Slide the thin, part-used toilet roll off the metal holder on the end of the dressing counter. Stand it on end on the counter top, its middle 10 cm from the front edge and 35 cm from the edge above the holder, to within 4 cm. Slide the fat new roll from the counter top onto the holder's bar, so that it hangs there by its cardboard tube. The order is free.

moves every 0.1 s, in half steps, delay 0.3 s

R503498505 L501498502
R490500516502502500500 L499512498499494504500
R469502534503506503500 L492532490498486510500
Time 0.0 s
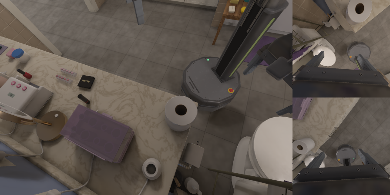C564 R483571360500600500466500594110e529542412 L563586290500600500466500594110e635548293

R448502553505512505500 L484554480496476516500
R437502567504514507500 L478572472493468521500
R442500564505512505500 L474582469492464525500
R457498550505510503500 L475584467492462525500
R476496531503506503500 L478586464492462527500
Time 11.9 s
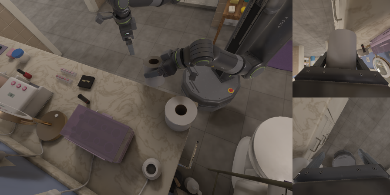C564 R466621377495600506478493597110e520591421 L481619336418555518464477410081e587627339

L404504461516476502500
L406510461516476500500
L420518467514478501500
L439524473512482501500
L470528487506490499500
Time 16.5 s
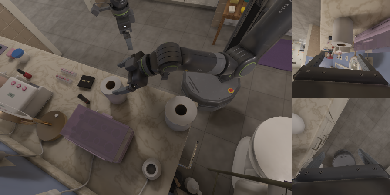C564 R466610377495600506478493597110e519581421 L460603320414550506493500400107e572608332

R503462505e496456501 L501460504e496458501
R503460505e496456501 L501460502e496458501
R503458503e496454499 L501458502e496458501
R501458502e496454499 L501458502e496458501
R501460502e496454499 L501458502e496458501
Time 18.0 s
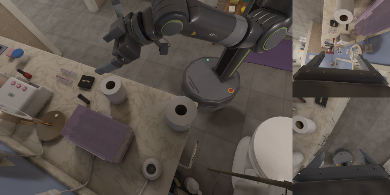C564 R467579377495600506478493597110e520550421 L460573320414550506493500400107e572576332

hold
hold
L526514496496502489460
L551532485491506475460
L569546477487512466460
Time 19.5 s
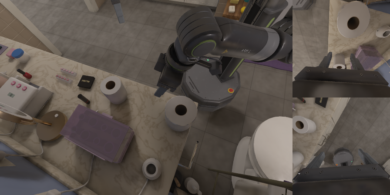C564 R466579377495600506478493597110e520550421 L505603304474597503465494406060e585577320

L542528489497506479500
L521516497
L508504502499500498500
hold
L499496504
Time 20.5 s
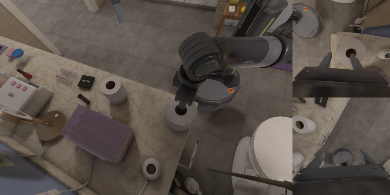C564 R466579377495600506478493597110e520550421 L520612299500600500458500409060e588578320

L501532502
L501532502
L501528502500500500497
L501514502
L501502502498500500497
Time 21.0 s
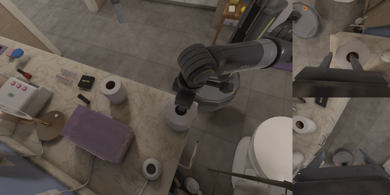C564 R466579377495600506478493597110e520550421 L520621299500600500458500409057e589580322

hold
L503496503500500502497
hold
L501498502500500500497
hold
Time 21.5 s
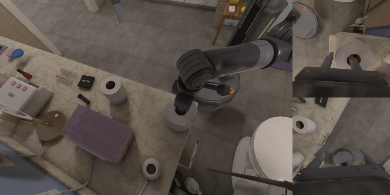C564 R466579377495600506478493597110e520550421 L520623299500600500458500409048e589580323

L501498502500500500497
hold
L501498502500500500497
hold
L501496502500500500497
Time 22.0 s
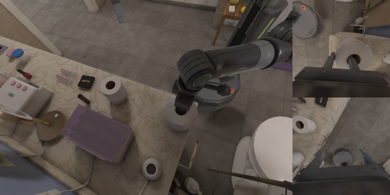C564 R466579377495600506478493597110e520550421 L520624299500600500458500409042e589580323

hold
L501494502
L501484502498500500497
L503470503
L511468498488502499497
L519472490476506498500
L528480486466510496500
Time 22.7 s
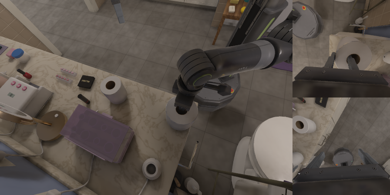C564 R466579377495600506478493597110e520550421 L520622299500600500458500409038e589580322

L533486483458510494497
L532492485460508495500
L528492488468508496500
L516494494482504498497
hold
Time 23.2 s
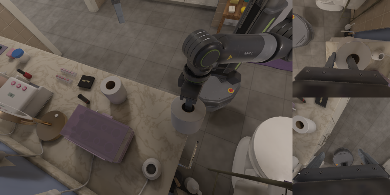C564 R466579377495600506478493597110e520550421 L527616295502596472452476416036e594586331

L500498502498500500500
hold
L501498502500500500497
hold
hold
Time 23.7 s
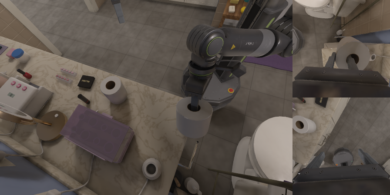C564 R466579377495600506478493597110e519550421 L529616293503592461449468420036e595587334

L515496495484504498500
L531498489466508494500
L544506488455512489500
L553512486446516485500
L556522489443518482500
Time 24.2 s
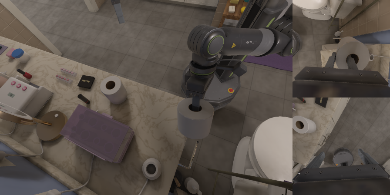C564 R466579377495600507478493597110e519550421 L533616291504587450446460426035e598589338

L558530491443522478497
L557536495446524475500
L554538498449526473500
L551538502451530474500
L550538506453534472500
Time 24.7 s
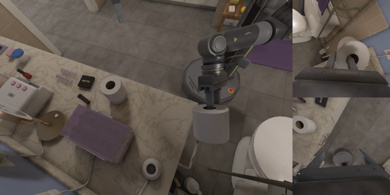C564 R466579377495600506478493597110e519550421 L548623288503550413426443464035e615595361

L548538507457536471500
L543538510459536472500
L534538514464538471500
L525540516470538472500
L513534513478530478500
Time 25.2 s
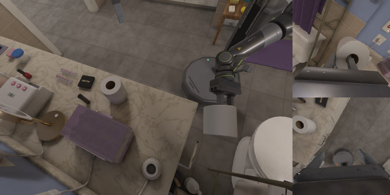C564 R466579377495600506478493597110e519550421 L561634289481511403409460513035e631594369

L505528514485522484500
L500514508492512492500
hold
hold
hold
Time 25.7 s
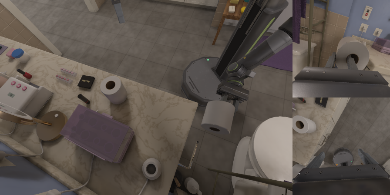C564 R466579377495600506478493597110e519550421 L564644292457500410411483542035e635594366

hold
L501498502
R503504503 L501502502
R501512502e498510500 L501510502e498514500
R501522504e496522499 L501520502500500500500e500526500
R501530504e496530499 L501530502e500536500
R501538502e498536500 L500536502e496540499
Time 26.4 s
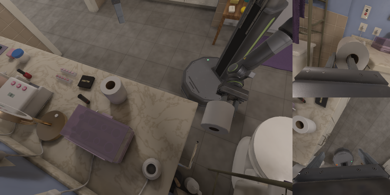C564 R466581377495600506478493597110e519551421 L564645292457500409411482542035e635595365

R501546502e498540500 L500544502e493544496
R503552503e500544500 L501552502e487544495
R503546505e500542500 L501546502e491544496
R501538504e498538500 L500538502e496542499
R501538504e496538499 L501538502e496542499
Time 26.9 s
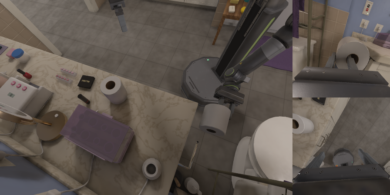C564 R466591377495600506478493597110e520562421 L564656292458500409411483542035e634606365

R501538502e498536500 L501538502e498542500
R501538502e498536500 L500538502e498542500
R501540502e498538500 L501538502e496542499
R501542502e498538500 L501540502e495542497
R501538502e498538500 L501538502e496542499
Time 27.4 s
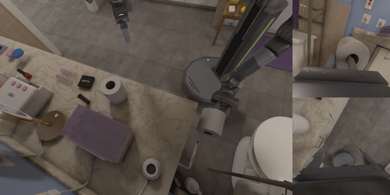C564 R466604377495600506478493597110e520574421 L564668292457500409411483542035e634618365

R501538504e498538500 L500536502e498542500
R501540504e498538500 L501538502e497542497
R503538503e498536500 L501536502e498540500
R503536503e498536500 L500536502e499540498
R501538502e498538500 L502540500e495542497
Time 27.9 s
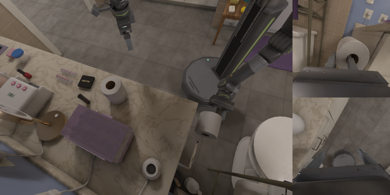C564 R466615377495600506478493597110e520586421 L564679292458500409411483542035e634629365

R501538502e498538500 L502538500e497542497
R501538502e498538500 L500536502e498542500
R501540502e498538500 L500538502e496542499
R501542504e498538500 L501540502e496542499
R501538504e498538500 L501538502e498540500
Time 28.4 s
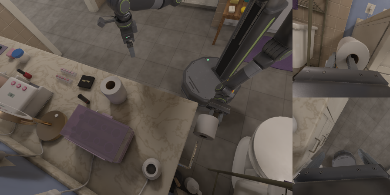C564 R466627377495600506478493597110e520597421 L564691292458500409411483542035e634641365

R501534502e496536499 L501534502e500540500
R501526502e496532499 L500526502e505540503
R501518502e496522499 L501516502e506528501
L502506500e500512500
hold
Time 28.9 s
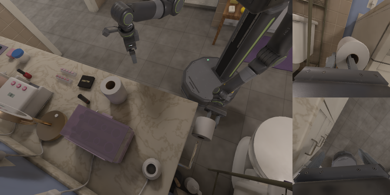C564 R466637377495600506478493597110e519608421 L564702292457500409411483542035e635652366

hold
hold
hold
L500498500
L494498490
L486498480
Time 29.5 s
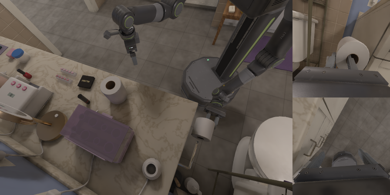C564 R466639377495600506478493597110e519609421 L564703292458500409411483542035e635653366

L482498473
L480498471
L483498469
L483498467
L482498463
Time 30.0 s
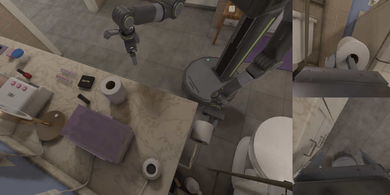C564 R466639377495600506478493597110e519609421 L559703285457500409411483542035e632654360

L481496459
L482498455
L482500453
L482498455
L484498455
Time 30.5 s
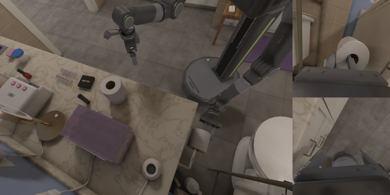C564 R466639377495600506478493597110e519609421 L555704275457500410411483542035e625654351

L485500461
L486502466
L488506474
L488508481
L488508489
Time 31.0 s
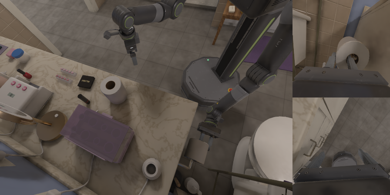C564 R466639377495600506478493597110e519610421 L550705263457500410411483542035e616652342

L490506491
L495502497
hold
R501500502
hold
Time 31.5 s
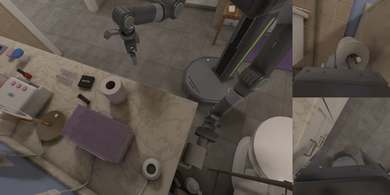C564 R466639377495600506478493597110e519610421 L547707259457499410411482542035e607650337

L500502502500500498516
L501504502
L501508502
hold
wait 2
L503496507
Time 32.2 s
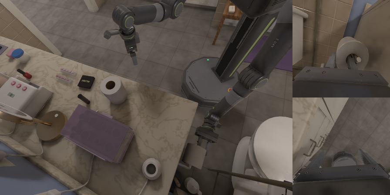C564 R466639377495600506478493597110e519610421 L548708258457500410411482542042e605650337

L510496517
L516496528
L519496540
L522496544
L528498548
